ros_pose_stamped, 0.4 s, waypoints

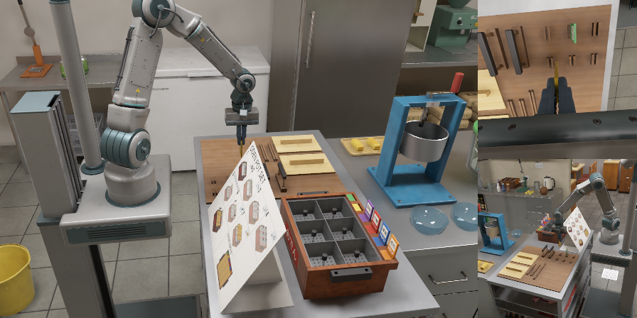R 421 191 191, 0 0 -100, -100 1 0, 3. Base. Camera 228 -1004 859, 13 84 -52, 99 -15 1
pose: {position: {x: 0.4211, y: 0.1906, z: 0.1913}, orientation: {x: 0.702, y: -0.712, z: -0.003, w: 0.001}}
gripper: {position: 0.0029}
base: {forward: 0.0000, left: 0.0000, turn_left: 0.000}

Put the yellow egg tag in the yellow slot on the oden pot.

pose: {position: {x: 0.5500, y: 0.1082, z: 0.1911}, orientation: {x: 0.702, y: -0.712, z: -0.002, w: -0.001}}
gripper: {position: 0.0000}
